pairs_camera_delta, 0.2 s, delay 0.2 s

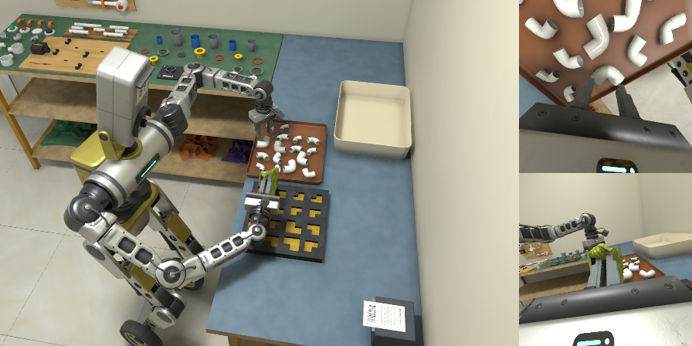R 27 18 1535, 19 -85 50, 98 13 -14, 6. L 18 -162 1824, 2 68 73, -83 42 -37, 40. Base. Camera 1292, -2 -68 -73

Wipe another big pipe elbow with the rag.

R: grip=-1 | L: position x=-11 y=+9 z=-7 rotation rx=-0.6 ry=-26.2 rz=-28.0 | base forward=+0 left=+0 turn_left=+0.0
